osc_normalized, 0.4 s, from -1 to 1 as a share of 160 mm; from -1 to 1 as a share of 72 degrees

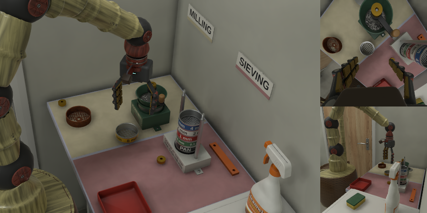R 472 141 167, 0 -1 -100, 69 -72 1, 100. Camera -75 -809 1088, 43 64 -64, 86 -51 7

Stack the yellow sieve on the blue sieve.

[-0.034, 0.200, -0.413, 0.000, 0.000, 0.000, -0.52]
